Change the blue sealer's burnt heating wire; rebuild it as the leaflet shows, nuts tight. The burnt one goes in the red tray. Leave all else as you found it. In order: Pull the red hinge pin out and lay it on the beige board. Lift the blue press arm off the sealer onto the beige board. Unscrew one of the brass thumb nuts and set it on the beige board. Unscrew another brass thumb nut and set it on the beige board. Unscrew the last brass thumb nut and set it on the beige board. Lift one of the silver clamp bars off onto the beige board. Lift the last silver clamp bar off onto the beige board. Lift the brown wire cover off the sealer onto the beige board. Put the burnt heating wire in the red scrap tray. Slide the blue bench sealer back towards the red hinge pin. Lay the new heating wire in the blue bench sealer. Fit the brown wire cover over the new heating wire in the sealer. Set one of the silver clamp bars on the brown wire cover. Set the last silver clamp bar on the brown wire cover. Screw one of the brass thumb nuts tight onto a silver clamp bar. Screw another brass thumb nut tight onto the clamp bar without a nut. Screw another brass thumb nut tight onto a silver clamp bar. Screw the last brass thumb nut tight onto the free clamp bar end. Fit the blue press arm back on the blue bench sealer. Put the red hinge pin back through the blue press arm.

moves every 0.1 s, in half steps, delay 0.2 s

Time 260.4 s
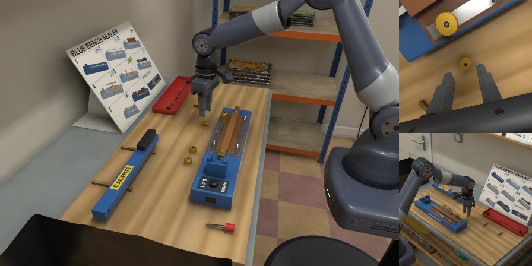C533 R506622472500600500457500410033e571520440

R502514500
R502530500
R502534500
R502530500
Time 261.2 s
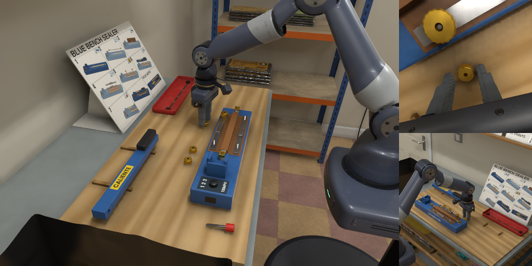C533 R506631472500600500456500410033e567523442

hold
R502498500500500500478
hold
hold
hold
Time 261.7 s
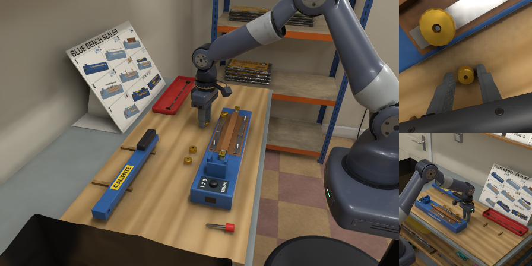C533 R506632472500600500456500410024e567524442

hold
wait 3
R502480500500492500500
R502460500500480500500
R502450500500448502500
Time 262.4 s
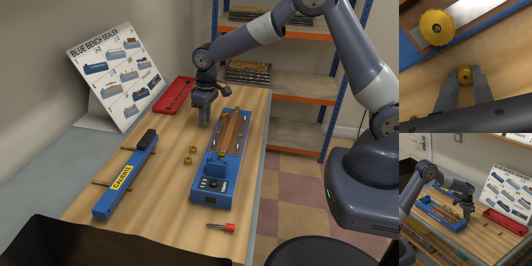C533 R506630472500600500459500409021e568523441

R504446498500414500500
R512446495500400500500
R522450493500398500500
R534456488500398500500
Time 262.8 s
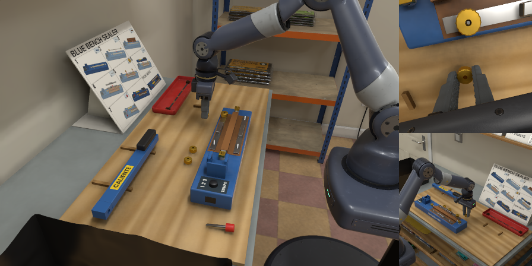C533 R506620471500600500503500400021e573518439

R539464486500400500500
R545472484500398500500
R549480482500398500500
R551486480500398498500
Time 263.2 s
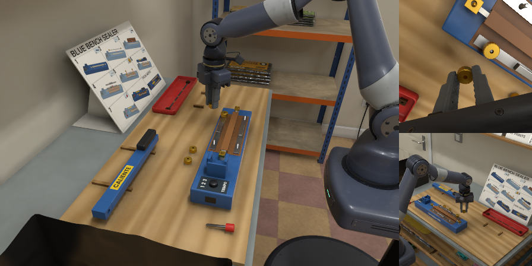C533 R513612469499600500573501431021e581512435

R551492482500398498500
R551496482498398500500
R553496482498398500500
R553498480500398500500
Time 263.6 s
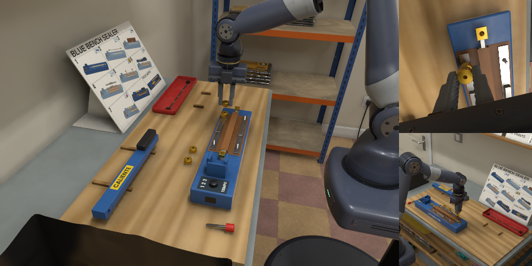C533 R524609464500600500600500503021e590507431

R549502482500404500500
R539512486500430500500
R526522491500462500500
R512516495500484500500
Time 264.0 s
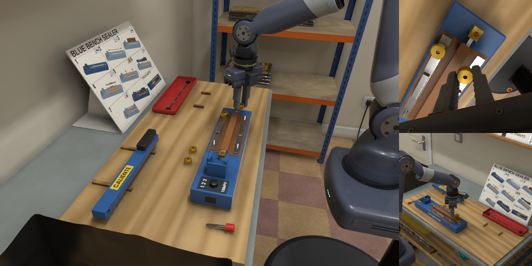C533 R535610460500600500573500568021e597504428

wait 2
R502498500500500500500
hold
R502504500
R500514500
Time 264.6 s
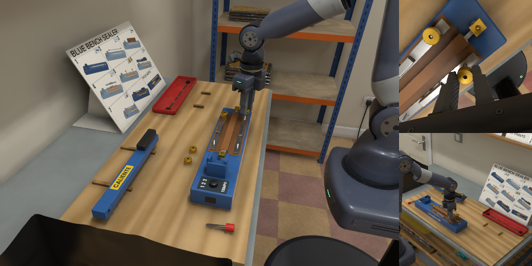C533 R537613459500600500565500576021e598504428

R500520500
R500522500
R502516500
hold
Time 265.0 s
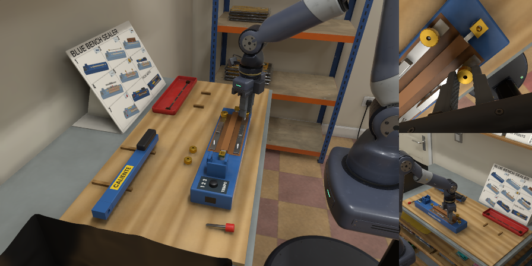C533 R537616459500600500565500576021e595505429

hold
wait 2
R502500500500548500500
R502500500500598500500
R502500502500616500500
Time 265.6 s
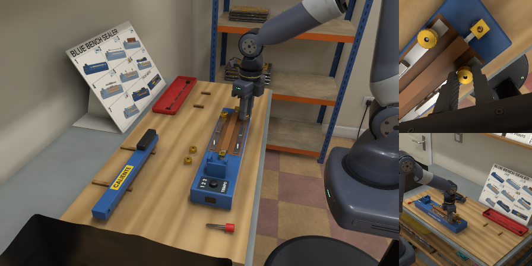C533 R537617459500600500568500573021e595505429

R502500502500618500500
R502500502500618500500
R502500502500618500500
R504500502500618500500
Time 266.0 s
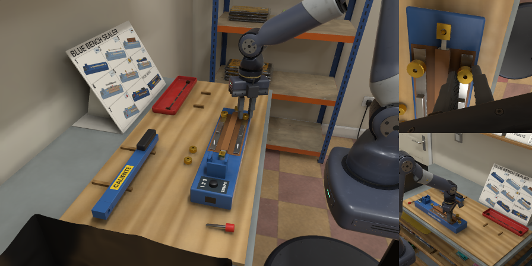C533 R537617459500600500599500483021e595505429

R504500502500620500500
R504500502500618498500
R504500500500616498500
R504500500500616500500
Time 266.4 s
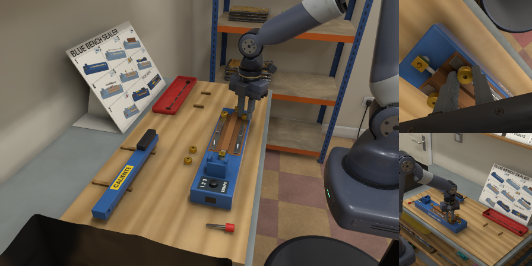C533 R537617459499600500557500418021e595505429

R504500500500616500500
R506500500500618500500
R506500500500620498500
R504500500500620498500
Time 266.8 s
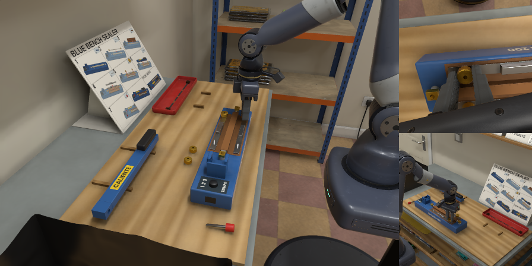C533 R537617459499600500463500407021e595505429

R504500498500618500500
R504500498500618500500
R504500498498620500500
R504500498498618500500
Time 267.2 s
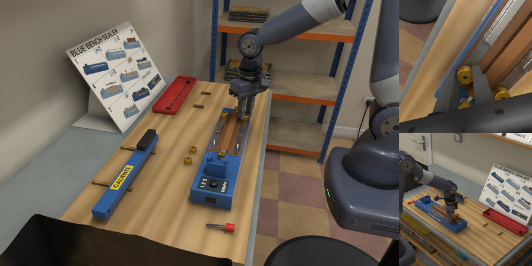C533 R537617459500600501408500461021e595505429

R504500498498616500500
R502500498500618500500
R502500498500618500500
R502500498500618500500
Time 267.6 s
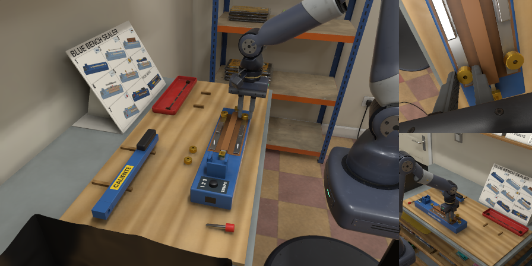C533 R537617459500600500412500548021e595505429

R502500498500618500500
R502500498500616500500
R502500498500610500500
R502500500500568500500
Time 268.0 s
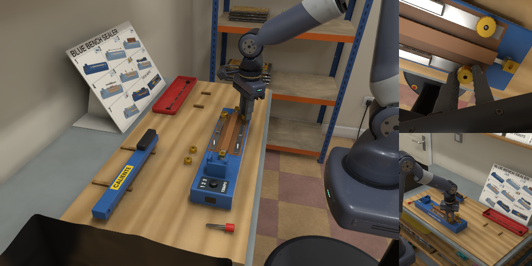C533 R537617459500600500483500599021e595505429

R502500500500524500500
hold
hold
R502500500500500500510
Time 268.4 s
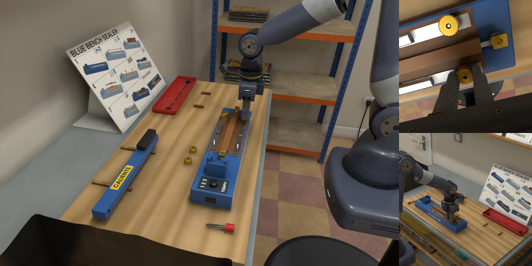C533 R537617459500600500524500597021e595505429

hold
R500500500
hold
R500498500500492500500
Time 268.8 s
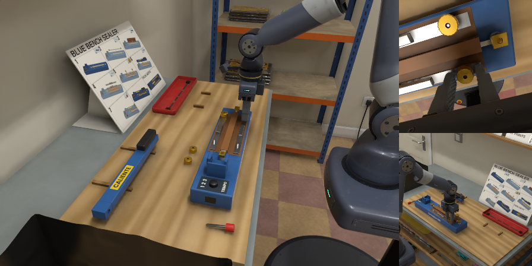C533 R538618459500600500525500597031e595505430

R500492500500450500500
R500488500500406500500
R502492502500386500500
R502498502498382500500
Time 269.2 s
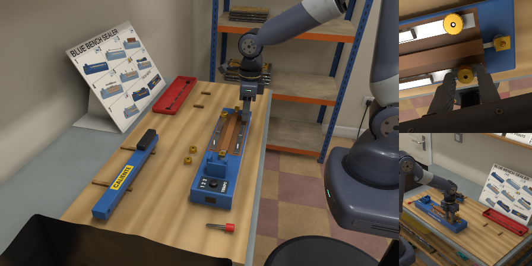C533 R537617459500600500499500600031e595505429

R502500500498384500500
R500500500500382500500
R500498500500382502500
R502500500498382500500
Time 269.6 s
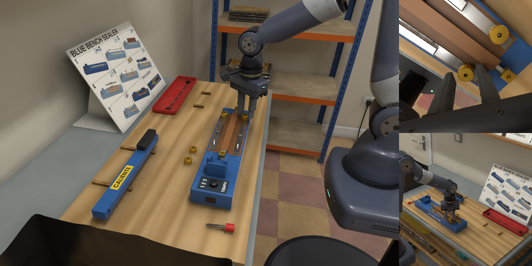C533 R537616459500600500422500562031e595505429

R502500500500382500500
R500500500500382500500
R500498500500380500500
R502500502500382500500
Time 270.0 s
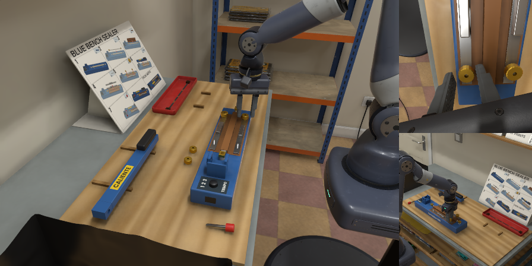C533 R537616459500600500403500477031e596505429

R502500500500382500500
R502498500500384500500
R500498500498382500500
R500500500498382500500
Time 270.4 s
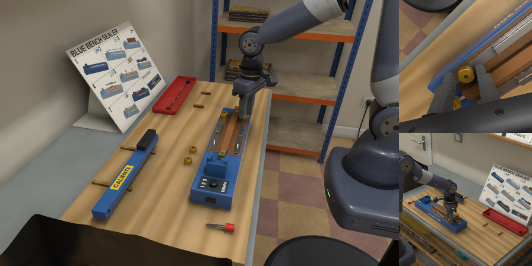C533 R537616459500600500458500409031e596505429

R500500500500382500500
R502500500500382500500
R502500500500384500500
R502498502500382502500
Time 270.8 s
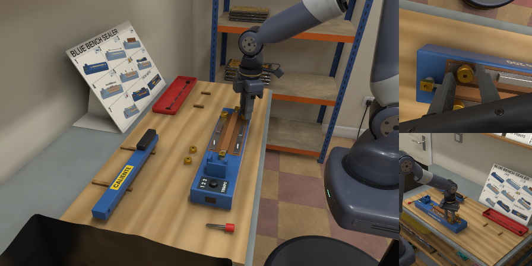C533 R537616459500600500554500416031e596505429

R502498500500382502500
R500500500500382500500
R500500500500380500500
R500500500500382500500
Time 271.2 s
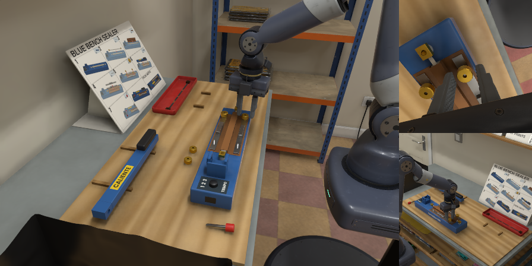C533 R537616459500600500599500489031e596505429

R502504500500382500500
R502508500500390500481
R502506502500430500500
hold
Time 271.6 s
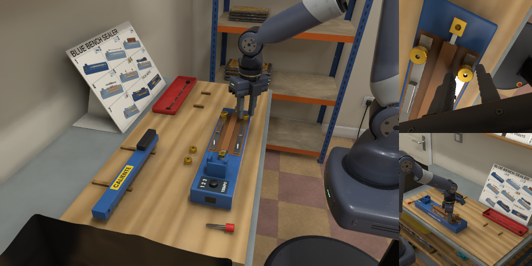C533 R537617459500600500579500562031e595505429

hold
R500500500500508502500
R500500500500550502500
R500500500500594500500
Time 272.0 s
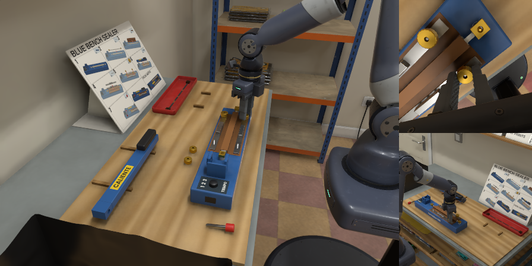C533 R537617459500600500565500576021e595505429

R502500502500614500500
R502500502500618500500
R502500502500620500500
R502500502500618500500
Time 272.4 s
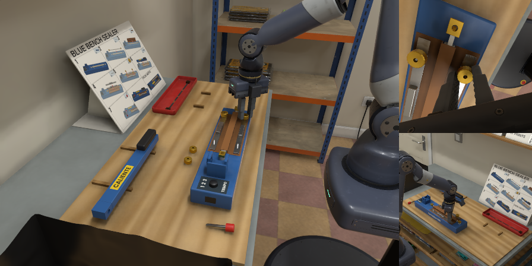C533 R537617459500600500599500517021e595505429

R502500502500618500500
R504500502500618500500
R504500502500618500500
R504500502500618500500
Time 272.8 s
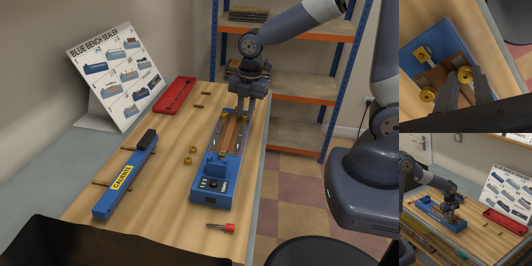C533 R537617459500600500567500426021e595505429

R504500500500618500500
R504500500500618498500
R504500500500618498500
R504500500500618500500
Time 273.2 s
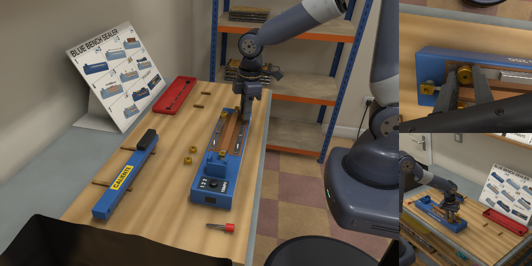C533 R537617459499600500494500400021e595505430

R504500500500618500500
R504500498500618498500
R504500498500616498500
R504500498500618500500
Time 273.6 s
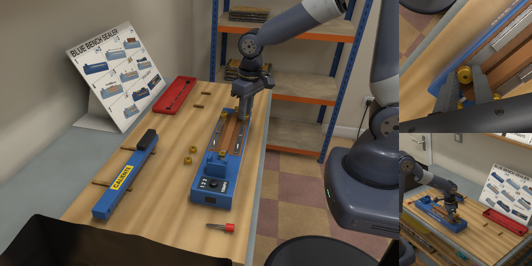C533 R537617459500600500419500442021e595505430

R504500498500618500500
R504500498500618500500
R502500498498618500500
R502500498498618500500
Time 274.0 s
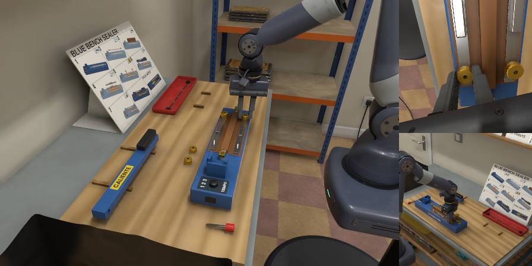C533 R537617460500600501404500527021e595505429

R502500498500616500500
R502500498500616500500
R502500498500618500500
R500500498500610500500
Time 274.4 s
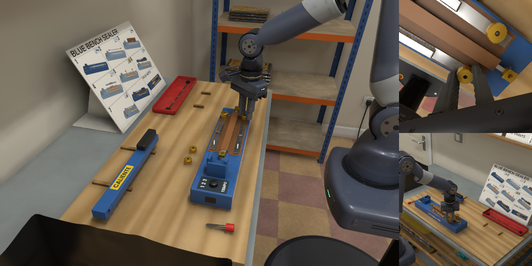C533 R537617459500600500461500592021e595505430

R500500500500570500500
hold
hold
R500500500500500500500
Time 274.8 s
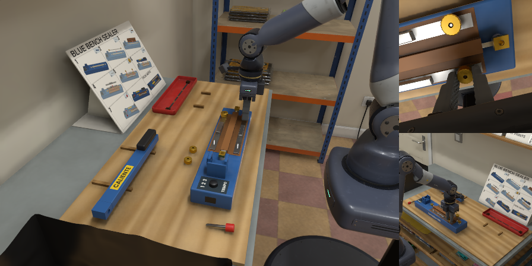C533 R537617459500600500524500597021e595505429

hold
R500500500500500500510
hold
hold
R502498500
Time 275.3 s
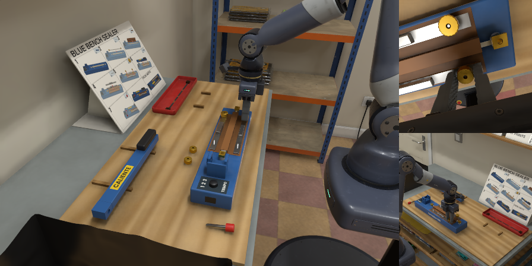C533 R537618459500600500524500597031e595505430

R502498500500492500500
R502494500500450500500
R502490500500406500500
R502492500500386500500
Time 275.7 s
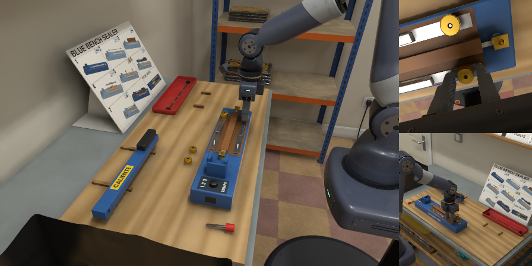C533 R537617459500600500508500600031e595505429

R500498502500384500500
R500500502498382500500
R500500500498384500500
R502500500500380500500
